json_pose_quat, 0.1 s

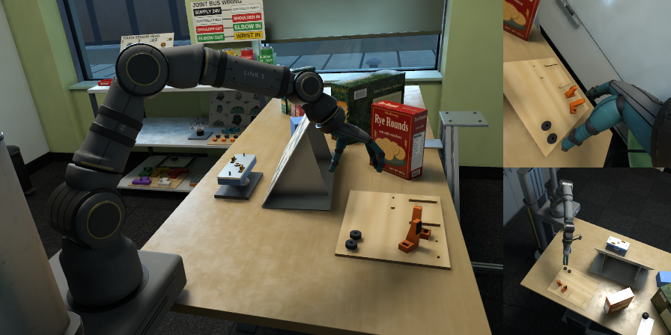R 399 -431 198, 0 0 -100, 22 -98 0, 81, tips 13 -11 103, 20 87 105, 5 90 106. Base. Camera -431 -480 586, 86 30 -41, 29 -95 -9
{"arm": {"position": [0.399, -0.431, 0.198], "rotation": [0.001, -0.994, -0.109, 0.000], "gripper": 0.081, "thumb": [0.013, -0.011, 0.103], "index": [0.020, 0.087, 0.105], "middle": [0.005, 0.090, 0.106]}, "base": [0.000, 0.000, 0.000]}

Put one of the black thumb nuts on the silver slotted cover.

{"arm": {"position": [0.400, -0.432, 0.182], "gripper": 0.075, "thumb": [0.013, -0.003, 0.104], "index": [0.020, 0.080, 0.105], "middle": [0.005, 0.083, 0.105]}}
